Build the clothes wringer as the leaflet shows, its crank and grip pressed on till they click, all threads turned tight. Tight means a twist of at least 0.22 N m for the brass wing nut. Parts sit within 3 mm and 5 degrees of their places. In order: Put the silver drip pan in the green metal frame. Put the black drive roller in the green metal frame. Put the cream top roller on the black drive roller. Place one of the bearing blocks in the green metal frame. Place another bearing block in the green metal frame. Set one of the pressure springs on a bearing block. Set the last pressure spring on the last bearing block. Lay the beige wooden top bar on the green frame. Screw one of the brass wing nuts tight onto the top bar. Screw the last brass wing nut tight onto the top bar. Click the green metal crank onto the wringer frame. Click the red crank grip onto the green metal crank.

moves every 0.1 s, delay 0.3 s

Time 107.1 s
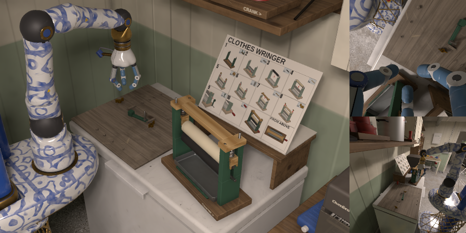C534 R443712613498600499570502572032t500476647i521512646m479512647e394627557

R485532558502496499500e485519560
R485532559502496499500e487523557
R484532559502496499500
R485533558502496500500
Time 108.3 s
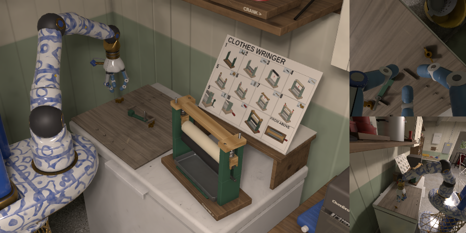C534 R426757681498600498559502581032t500476647i521512646m479512647e387663622

hold
hold
hold
hold
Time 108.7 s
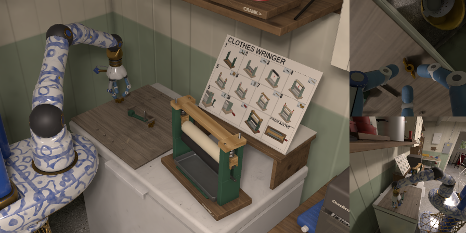C534 R427767688499600499557501582032t500476647i521512646m479512647e388670626

hold
R501499500
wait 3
R500509500
R500519500
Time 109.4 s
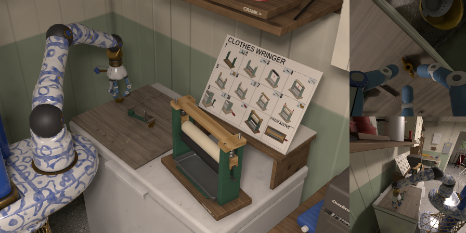C534 R427767688499600500557500582032t500476647i521512646m479512647e388669626

R500522500
R500517500
R500509500
hold
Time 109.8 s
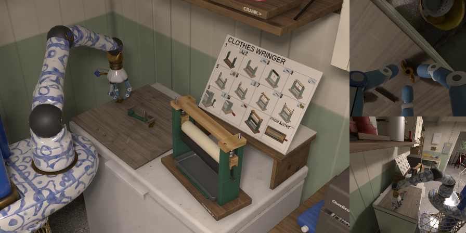C534 R427773688499600500557500582032t500476647i521512646m479512647e389672628

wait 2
Rt500506500i496497500m505497500
Rt500511500i491495500m510495500
Rt500503499i497498499m503498499
Rt500506497i492495497m508496496
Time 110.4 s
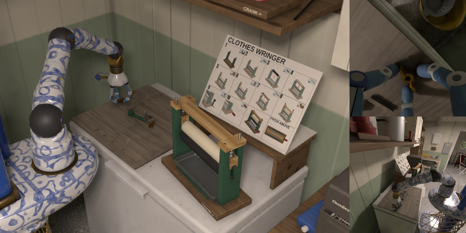C534 R427775688499600500557500582031t500476647i521512646m479512647e389674628

Rt500503500i497498500m503498500
Rt500503501i500500501
Rt500503501i502501501m497502502
Rt500501498i496498498m502499498
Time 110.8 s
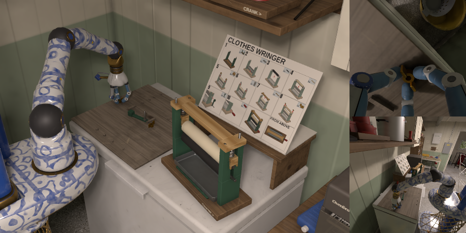C534 R427775688499600500557500582015t500484645i514508645m487507645e389674628

Rt500502498i493496497m504498497
Ri494496497
Rt500504499i494497498m505498498
hold
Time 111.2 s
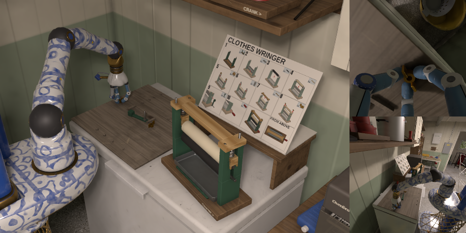C534 R427775688499600500557500582015t500486646i515509646m487507646e389674628

hold
hold
R502485496500501500500i495496497
R506469490500502500500
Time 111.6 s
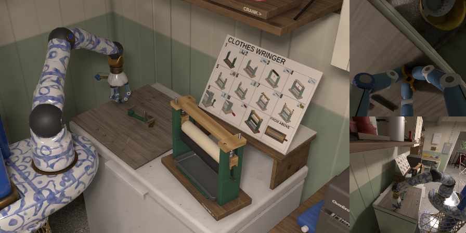C534 R427775688499600500557500582013t500487646i514508646m487506646e389674628

R514457476500504500500
R522454463500507500500i494496497m506498497e500463475
R529456453500509500500t500504498i493496497m507497497
R532461448500510500500t500505498i492496496m508497497
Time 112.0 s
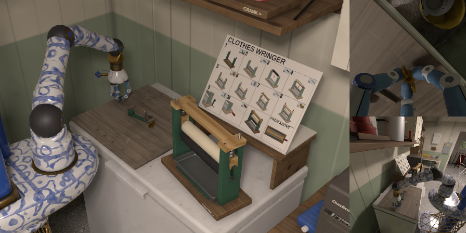C534 R429767686500600501559500581013t500487646i514507646m487506646e389665624

R534464445499510500500
R534466444499511500500m507497497
R534466444499511500500e507475470
R534466444499512500500e507478471
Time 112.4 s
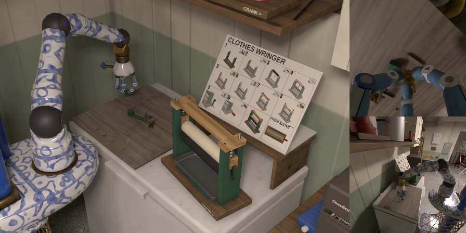C534 R441750666500600502569499573012t500487646i514507646m487506646e391650610

R533465445499513500500e508480471
R533464445499514500500e508483471
R533463445500514500500e508486472
R532462446499513500500
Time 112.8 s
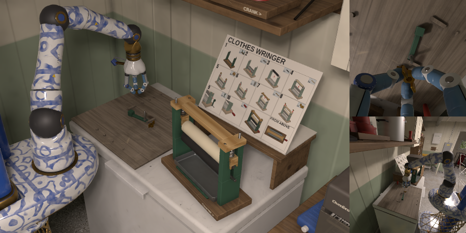C534 R455736643500600503579498561012t500487646i514507646m487506646e395639597

R532461446499513500500
R533460447499513500500
R533460447500512500500
R533462446499512500500
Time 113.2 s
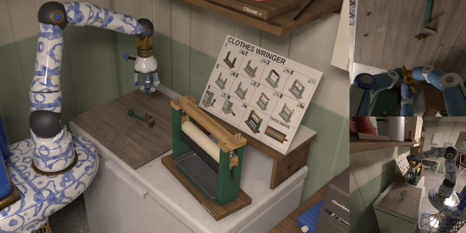C534 R468720621500600503590498544012t500487646i514507646m487506646e398634585

R533469444499513500500e517502497
R533477444499513500500e521505502
R528489451500511500500e522506503
R521499462500509500500e519505502
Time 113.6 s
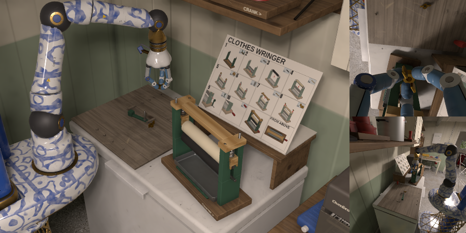C534 R482704599501600503596498528012t500487646i514507646m487506646e404632579

R511503479
R504501493
hold
hold
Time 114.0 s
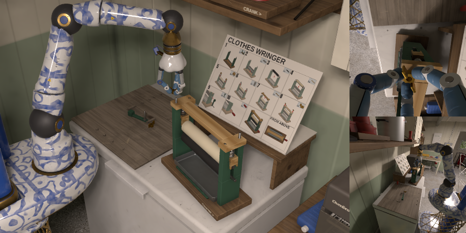C534 R493701581500600504599499513012t500487646i514507646m487506646e411634580

R500504500500501501500
R500508500
R501510500501501501500
R500509500
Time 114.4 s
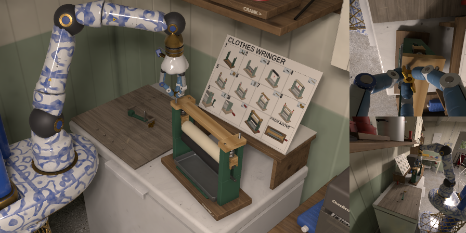C534 R493701580501600504599499513012t500487646i514507646m487506646e412635580

R500509500
R500508500500501500500
R500504500500509500500
R500501500500519500500
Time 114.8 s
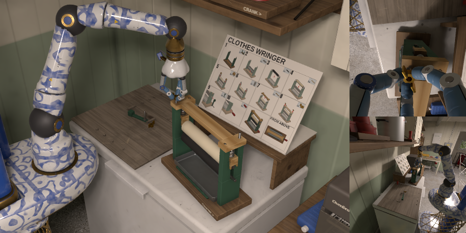C534 R493705580499600504599500512012t500487646i514507646m487506646e413635581

R500500501500531500500
R500500501500540500500t500504498m506495497
R500500501500545500500e497507517
R500500501500545500500
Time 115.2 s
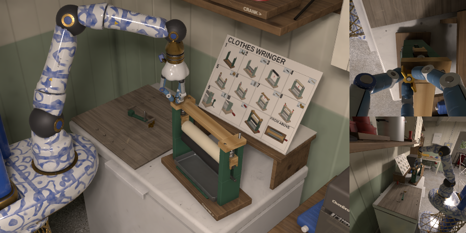C534 R493706580500600504600500493012t500487646i514507646m488506646e412636583

R500500501500545500500
R500500501500545500500
R500500501499545500500e501513521
R501500501500544500500
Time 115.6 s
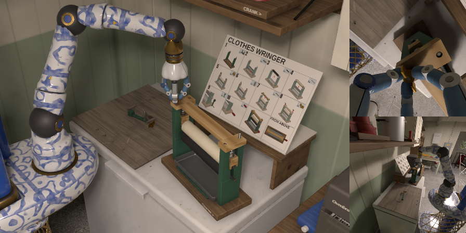C534 R493707580502600503576501435012t500487646i514507646m487506646e411639590

R501500501500536500500
R500500501500526500500
R500500501500514500500
R500500500500505500500
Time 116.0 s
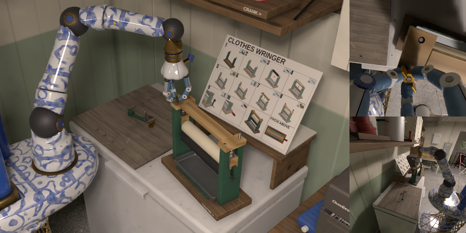C534 R493707580503600501521501402012t500487646i514507646m487506646e412644597

hold
hold
hold
hold
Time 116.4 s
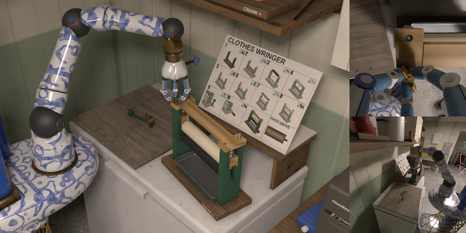C534 R493707581503600501504500400012t500487646i514507646m487506646e412645599

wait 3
R500496497t500502499i496498498m504498498
R500493495500500501500t500501500i499500500m501500500
R500494494t500500499i501501500m499501500
R501497493500500501500t500500499i502501500m498502500
R501499493500500501500t500500499i503502500m498503500
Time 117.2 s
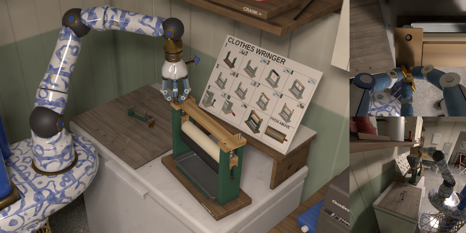C534 R493706580502600501504501400014t500485647i514507646m487505646e413644598

R503500493500499502500t500500499i503502500m498503500
R512500491500492501500t500495498i507505500m493508500
R521501488499483500500t500490498i511507501m488512500
R522501482499479499500t500491497i508505500m490512499e520502490
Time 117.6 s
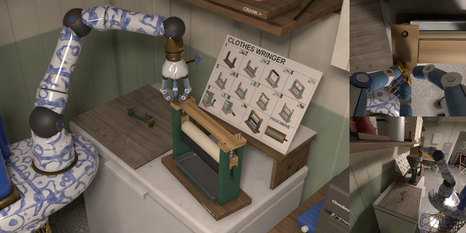C534 R493705578500600501505501400022t500479648i516508646m483505646e414644597

R512501479500479500500t500495498i505503500m495505500e512498489
R496500482500478500500m499501500e498492488
R487499488500478499500t500504499m502499501e487488489
R480500499500478500500t500504499
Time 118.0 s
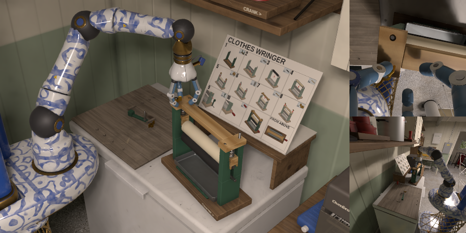C534 R500705572500600501531501405049t500464646i525514646m472517646e422645593

R482500513500477500500t500501500m501499500
R493501524499477500500t500499502
R505501527499477500500
R516501523500478500500t500496503
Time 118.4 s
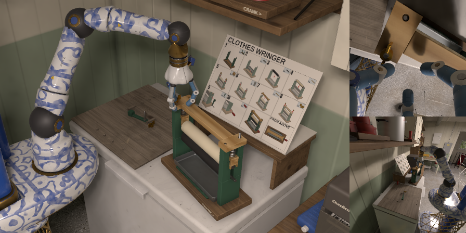C534 R494705571500600502559501419043t500472644i526514646m474516647e415640589

R524501514500478500500
R525501502500478500500t500499501
R520501491500479500500
R509501484500479500500
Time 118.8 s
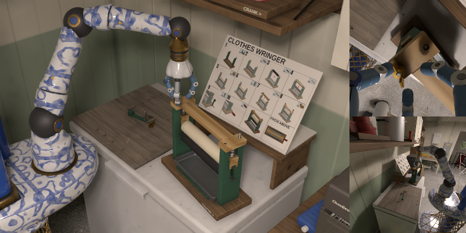C534 R499705580500600501582500442045t500467647i526515646m474515646e419642589

R498500482500478500500t500505499
R485500484500478499500t500504499e485488491
R478500496500478499500
R479500513500478500500
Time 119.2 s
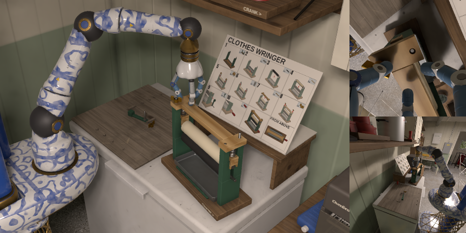C534 R504705577499600501595501470044t500470647i526515646m474515646e424642586

R485500523500478500500t500496501
R497501527500479500500t500495501
R508500527500479500500t500495501
R517501519500479500500
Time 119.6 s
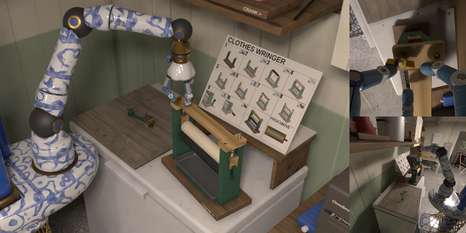C534 R497705579500600501600500502042t500473646i526515646m474515646e416637583

R521501507500478500500
R517501494500478500500t500503499
R509501485500479500500t500505499
R498500478500479499500t500504499
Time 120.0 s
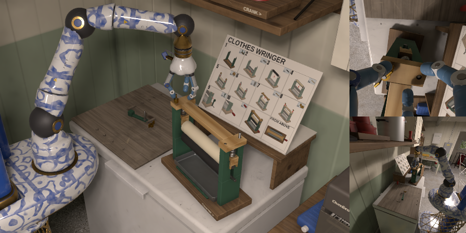C534 R502705587500600501594500533047t500465647i526515646m474515646e421640585

R486500482500478499500
R476500495500478500500t500498501
R473500507500478500500t500496502
R479500517500478500500
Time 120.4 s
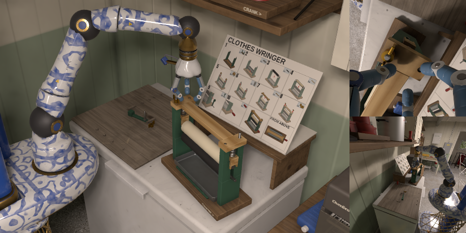C534 R502706581500600501580499560041t500474645i526515646m474515646e421638580

R488500524500479500500t500496501e491497503
R500500525500479500500
R510500521500479500500t500501500
R516500507500479500500t500504499
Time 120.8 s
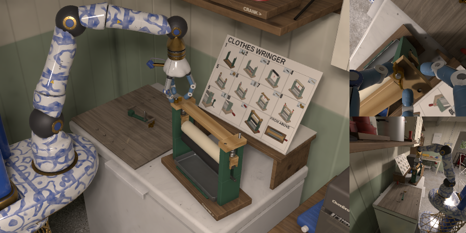C534 R493706586500600501557499582045t500468647i526515646m474515646e413634577

R517501495500479500500t500505499
R512501482500478500500t500504499
R501501477500478500500
R486500481500478500500
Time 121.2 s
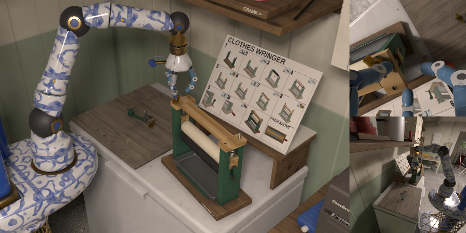C534 R498706591500600501529499596043t500471646i526515646m474515646e418637580

R478500486500480500500t500496501
R485502487500487500500t500495501
R495505487t500496501
R502504492
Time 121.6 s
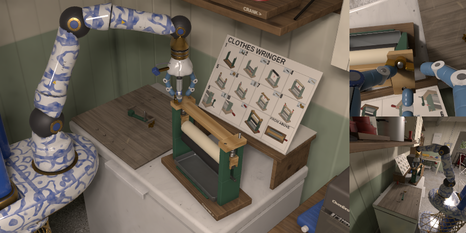C534 R494706584500600501498499600042t500473646i526515646m474515646e414633574

R502501497t500500501
Rt500501500
hold
R500500500t500504499i498499500m502499500
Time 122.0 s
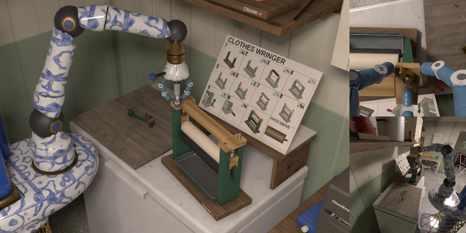C534 R493707580499600501493499600044t500469647i526515646m474515646e414633572

Rt500509499i493496500m507496500
Rt500512500i490495500m510494500
Rt500511500i490495500m510494500
Rt500511500i490494500m510494500
Rt500502499i497498499m503498499
Rt500507497i492495496m508495496
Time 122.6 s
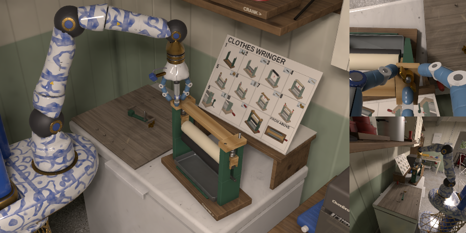C534 R493707580499600501494499600027t500480647i519511647m481511647e414633572

Rt500510495i489493493m511494493
R500499500500502500500t500509496i491495495m509495495
R499499500500514500500t500508496i489494494m510495495
R499499500500527500500t500507497
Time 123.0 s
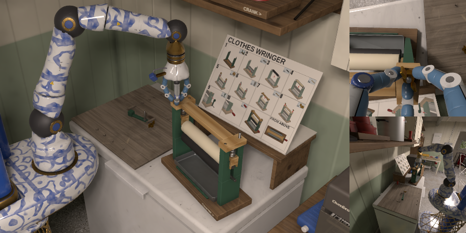C534 R493707580499600501494499600014t500485646i514508646m487507646e414633572

R499499500500541500500i489494495e498502508
R500499500500550500500t500509496i488494494m511495494
R500499500500554500500t500510495i486493492m512494493
R500499500500555500500t500511494i485492491m514493492
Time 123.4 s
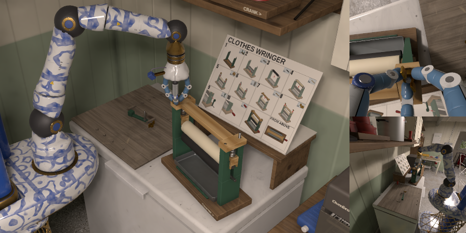C534 R493708580500600501520499598012t500487646i513507646m488506645e414633574

R500499500500556500500
R500499500500556500500e500505515
R500498501500555500500
R500498501500555501500
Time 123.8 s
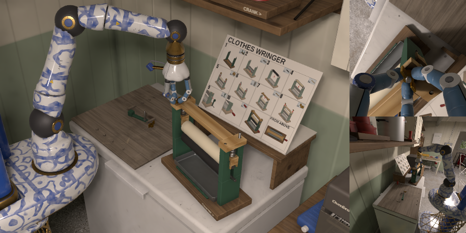C534 R493708580500600501583500555012t500487646i513507646m488506645e413634578

R500498500500555501500
R500498500500553500500e501508517
R500498500500541500500
R501498500500527500500
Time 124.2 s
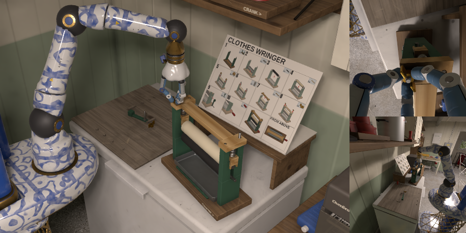C534 R493708580499600501598501478011t500487646i513507646m488506645e413637584

R501498500500520500500
R501498500499519500500
R501498501499519500500
R501498501500519500500
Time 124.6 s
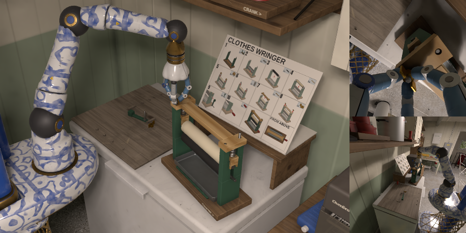C534 R493708580499600501573502431012t500486646i513506646m489506645e414639589

R501498500500519500500
R501498500500519500500i483493491m511492493
R501498501500519499500
R502498501500518499500
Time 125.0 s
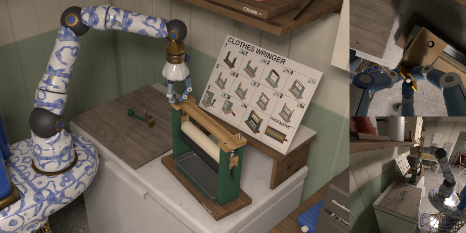C534 R493708580499600501551502414012t500486646i514506646m490507645e414641591

R502498501500514500500
R503499500500510500500
R503499500500507500500i483492490m511494493
R503498500500506500500e502503505
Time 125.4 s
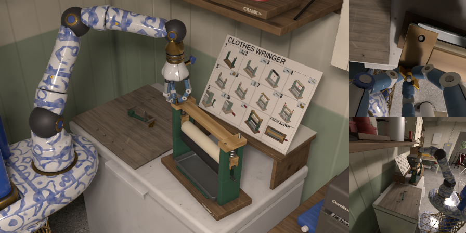C534 R493708580499600501527501404011t500487646i515507646m490506644e414642594

R503499500500507500500
R503499500500507499500
R504499500501507499500
R504499500501506500500
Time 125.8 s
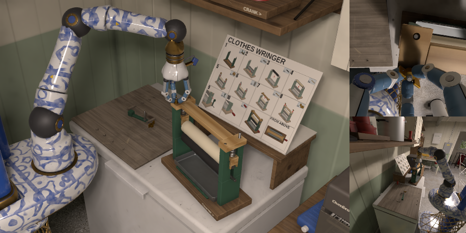C534 R492708580498600501517501401011t500487646i516506646m491505644e414643596

R504499500500506500500
R504499500500507500500
R504498500500507500500
R504499500500507500500
